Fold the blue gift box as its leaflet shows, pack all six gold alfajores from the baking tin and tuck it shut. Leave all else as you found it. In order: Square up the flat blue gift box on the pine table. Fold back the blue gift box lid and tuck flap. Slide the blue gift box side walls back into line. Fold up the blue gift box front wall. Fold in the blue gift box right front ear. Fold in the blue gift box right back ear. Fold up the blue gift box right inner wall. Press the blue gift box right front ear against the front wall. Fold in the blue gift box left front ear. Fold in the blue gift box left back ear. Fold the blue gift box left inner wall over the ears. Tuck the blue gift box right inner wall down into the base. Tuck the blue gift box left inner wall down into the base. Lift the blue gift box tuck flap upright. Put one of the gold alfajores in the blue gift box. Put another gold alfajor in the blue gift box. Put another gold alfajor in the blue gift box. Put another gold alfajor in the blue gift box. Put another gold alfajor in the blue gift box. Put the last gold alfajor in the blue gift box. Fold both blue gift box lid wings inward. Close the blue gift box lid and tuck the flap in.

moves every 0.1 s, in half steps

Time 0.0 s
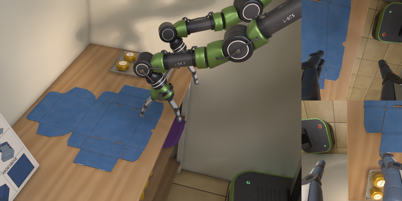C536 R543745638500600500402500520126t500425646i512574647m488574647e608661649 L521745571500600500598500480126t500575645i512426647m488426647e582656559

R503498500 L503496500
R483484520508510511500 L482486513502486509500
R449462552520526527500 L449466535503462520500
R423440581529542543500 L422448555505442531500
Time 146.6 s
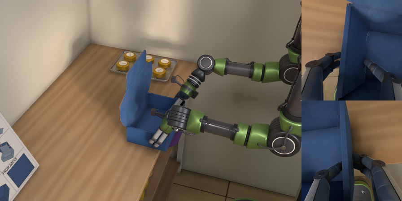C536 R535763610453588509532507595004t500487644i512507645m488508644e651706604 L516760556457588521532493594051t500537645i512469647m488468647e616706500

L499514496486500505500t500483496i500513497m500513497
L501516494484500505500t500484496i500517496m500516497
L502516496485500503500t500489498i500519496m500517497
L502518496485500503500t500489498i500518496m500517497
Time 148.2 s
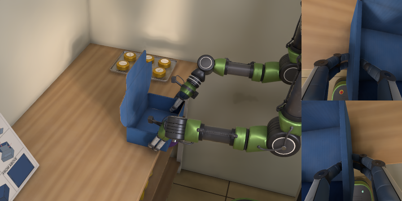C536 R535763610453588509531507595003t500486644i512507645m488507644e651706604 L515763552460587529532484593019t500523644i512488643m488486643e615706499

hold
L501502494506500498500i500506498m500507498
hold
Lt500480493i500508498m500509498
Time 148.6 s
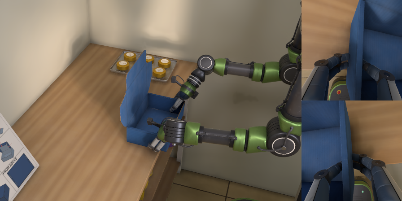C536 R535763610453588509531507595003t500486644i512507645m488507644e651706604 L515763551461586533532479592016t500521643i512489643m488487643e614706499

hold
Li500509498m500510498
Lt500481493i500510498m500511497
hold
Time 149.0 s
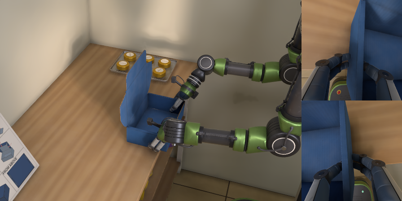C536 R535763610453588509531507595003t500487644i512507645m488508644e651706604 L515763551461586533532479593011t500517643i512490644m488488644e614706499

L502502499i500510497m500512496
Lt500483493i500511496m500512496
hold
Li500511496m500513496
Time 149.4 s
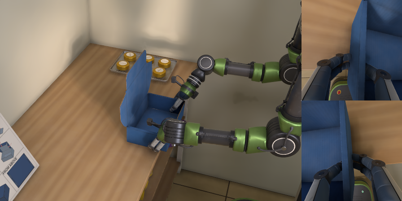C536 R535763610453588509531507595003t500487644i512507645m488508644e651706604 L514763551461586533532479593004t500513642i512492644m488490644e614706499

hold
hold
R502498499t500513494i500487494m500488494
R502492499500502500500t500505498i500496498m500496498
R500472497500504497500t500499500i500501500m500501500
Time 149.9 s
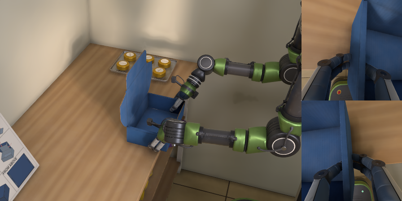C536 R536763610453588509532507595004t500486644i512507645m488508644e651706604 L514763551461586533532479593004t500513642i512493644m488491644e614706499

R499446496502504493500t500498500i500502500m500502500
R497412490503506490500t500497500i500503500m500503500
R493392483504508489500t500496500i500504500m500503500
R477396465501508494500t500487501i500517501m500515501
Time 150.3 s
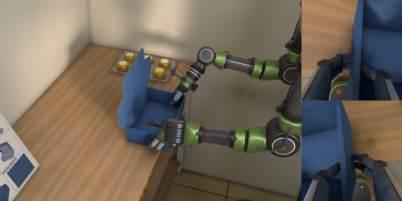C536 R535751609458590512535504594011t500483645i512511645m488513645e650706604 L515763551461586533532479593004t500513642i512492644m488491644e614706499

R460418445496504501500t500480501i500523502m500522501 Lt500485494i500513495m500512495
R443448426487500510500t500474500i500528501m500532499
R433474413482498516500t500477500i500526500m500537496
R432494411477496519500i500519499m500529495
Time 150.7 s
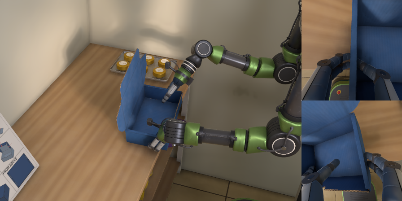C536 R527740598455589509536509593072t500458645i512545647m488551645e643705604 L514763551461586533531479593004t500512642i512490645m488491645e614706499

R436510413473496520500i500508499m500515496 Li500517492m500513494
R442524418470496520500i500494501m500499500
R448536419467496519500i500479504m500483505 Lt500488494i500518493
R453542416464496519500i500471506m500472508 Li500521492
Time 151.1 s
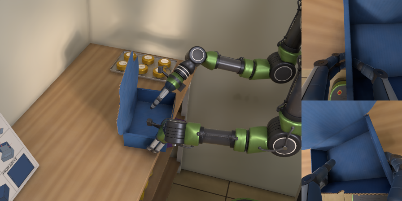C536 R516741588446584498533523592115t500451645i512580639m488587636e638705604 L514762549460586531530481593005t500504639i512480647m488483647e615706499

R455548409460498517500i500463507m500460509 Li500526491
R499500498502500499500t500491500i500464508m500466509 L498502501502500499500t500499499
R509494508506502495500i500459508m500460510 Li500541488m500537489
Ri500456508m500457509 Lt500501501i500543487m500539488
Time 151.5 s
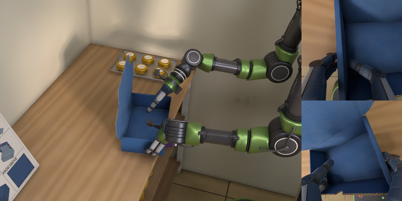C536 R513742587445583496529523593113t500445646i512572642m488580638e635704604 L513762546459586528529483594007t500499636i512473649m488476648e615706499

Ri500458505m500458507
Ri500457503m500456506 L505498516504504499500i500531489
R507508485t500503500i500474505m500467508 L505498516t500498499m500525490
R506510491t500505500i500491503m500482507 L501500512
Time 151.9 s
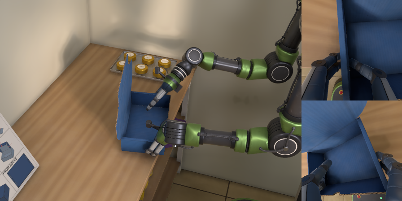C536 R514741588444583499531522593107t500443646i512563645m488571641e636704604 L513762546459587528529483594006t500501638i512476649m488479648e615706499

R507510500i500496502m500487506 L498502504
R510510513t500505500i500497501m500488505 L497502502502504499500i500530489
R509506523t500501500i500496501m500488505 L498500504498504501500t500496498m500523491
R510504530t500506500i500492502m500484505 L500500507496504501500t500492496i500524491m500519492
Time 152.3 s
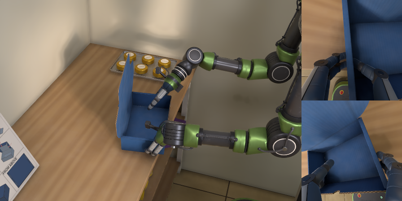C536 R515742590445583496531524592104t500448645i512566646m488573643e637705604 L512763545459587529530483594005t500506640i512483648m488486647e614706499

R510500530t500514500i500486503m500478506 L502500506494504502500t500490495i500521492m500516493
R513496528t500523499i500480503m500473505 L504500505494504502500t500488494i500519492m500514494
R513492525t500521498i500481502m500475503 L504500505494504502500
R517488520501498502500t500520496i500480499m500474500 L504500505494504502500
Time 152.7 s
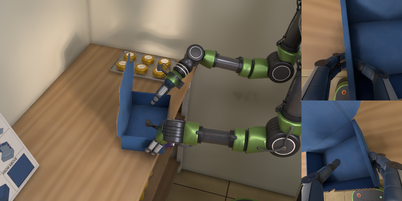C536 R516741595444583495531526592067t500467645i512548649m488555648e639705605 L512763546459587526531487594005t500507640i512483648m488487646e614706499

R523486518504496499500t500484500i500500497m500491498 L504500505494504502500
R532480513513488498500i500505498m500495498 L504500505494504502500
R542472509525480497500t500478502i500509499m500499498 L504500505494504502500
R546464506535474497500m500501499
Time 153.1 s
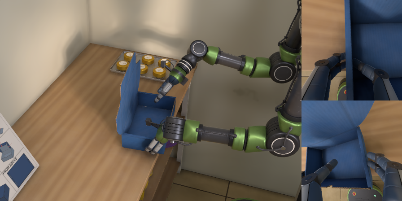C536 R521738597445584498525519595074t500454645i512546647m488546646e641705605 L512763546458588523533491594004t500507640i512484647m488487646e614706499

R550456503541470495500m500502500
R548450502544468495500 Lt500487493i500517494
R544446502543468498500 Lt500491496i500512496m500510497
R531458502532476499500
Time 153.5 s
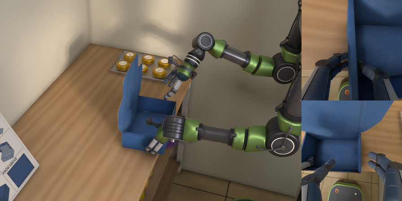C536 R529730598446584508508495600079t500451645i512548647m488547646e643705604 L512763547458588523534492594005t500508640i512485647m488487646e614706499

R518476501 Lt500489495i500514495m500511496
L500500500500500500500t500487493i500515494m500513495
Lt500486492i500516494m500514494
Lt500485492i500517494m500515494
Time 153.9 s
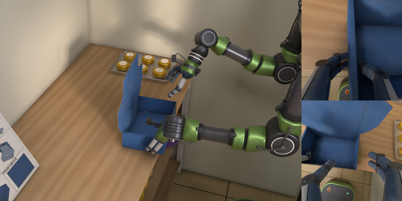C536 R531727598446583512502487599079t500451645i512548647m488547646e643705604 L512763547458588522533492594005t500508640i512485648m488487647e614706499

Lt500485492
R500492503509492498500t500505500i500496500m500494500 L506500505500502500500
R498474511528476497500 L513500518500506500500
R496458518545460497500t500505500i500495500 L521500529500508500500t500486493i500515494m500513495
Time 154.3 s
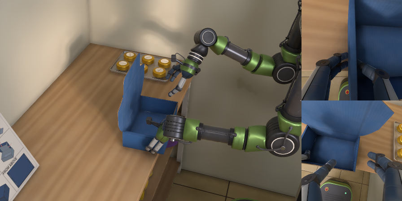C536 R530726599446583514497482598073t500454645i512545647m488544646e642705604 L513763547458588522534493594005t500508640i512485648m488487647e614706499

R495450521554452500500t500504500i500495500m500497500 L525500537502510499500t500489495i500512496m500510497
R497448520557450503500t500504500i500497500m500497500 L526500538502510499500t500487494i500514495m500512496
R499448518556450506500t500502500m500499500 L526500538502510499500t500486492i500515494m500515494
R498448514558450507500t500504500i500497500m500497500 L524500532500508500500t500484491i500517494
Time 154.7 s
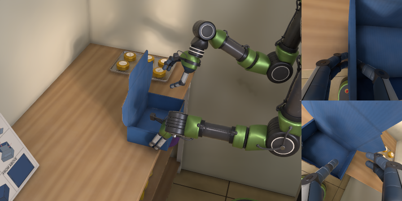C536 R529717603439576523471452583065t500459645i512542647m488541646e636704603 L517763554460588525539493592005t500507640i512485648m488486647e615706500

R496448511558450507500t500499500i500499500m500500501 L515500521m500516494
R490450507556452508500t500499500
R482448506553456508500m500501500
R470450507549462509500
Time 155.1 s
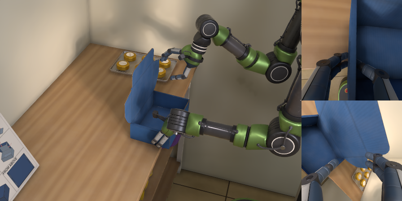C536 R527709604428564527454428552065t500458645i512540647m488541647e634704602 L519763556460588525541493591004t500507640i512485648m488486647e615706500

R458450511540468507500
R446452515534472505500
R437452519527476503500
R443460517520482500500
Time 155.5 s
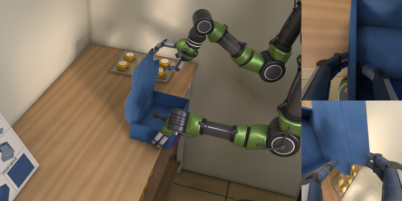C536 R519700607421556526450417526065t500458645i512540647m488541646e626702601 L519763556460588525541493591004t500507640i512485648m488486647e615706500

R464474512
hold
R498496501
Lt500484490i500516494
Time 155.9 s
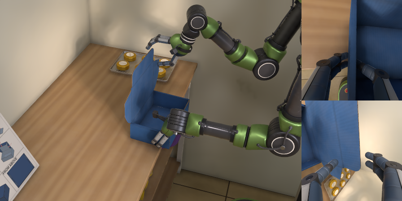C536 R514697608420555525449416520065t500458645i512540647m488541646e621700601 L519763556460588525541493591004t500507640i512485648m488486647e616706500

hold
hold
B507497499
B519493499
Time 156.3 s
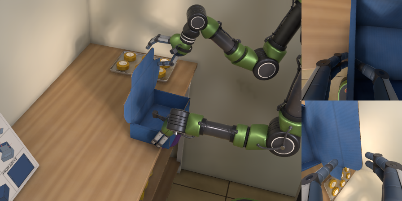C536 R513697608420555526449416520065t500458645i512540647m488541646e620700602 L518763557460588525541493591004t500506640i512485648m488486647e615706500

B532489500
B541486500
B545484499
B543485499
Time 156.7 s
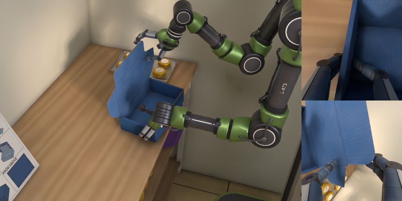C536 R499697619421555526449417520065t500458645i512540647m488541646e606700612 L504763568460588525542493591002t500505638i512486648m488486647e601706511

B535488499
B523492500
B509496500
L510498493
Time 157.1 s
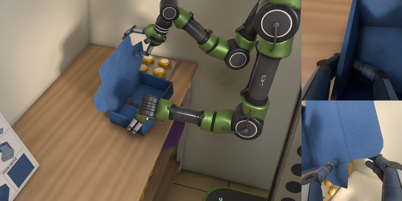C536 R490697627421555526449417520065t500458645i512540647m488541646e597700619 L494763575460588525542493591002t500504638i512485648m488486647e592706518

Lt500489494i500515494m500515494
Lt500487493i500516493m500517493
hold
hold
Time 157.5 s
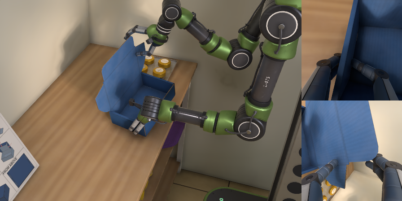C536 R491697626420555526449416520065t500458645i512540647m488541646e597700619 L496763574460588525542493591002t500505638i512486648m488485647e592706518

hold
hold
Lt500489494i500514494m500515494
Lt500487493i500516493m500517493
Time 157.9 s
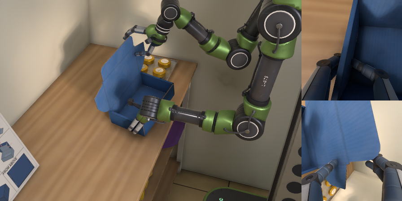C536 R491697626420555526449416520065t500458645i512540647m488541646e597700619 L495763575460588525542493591002t500505638i512486648m488485647e592706518

hold
hold
hold
R519494506502502506500
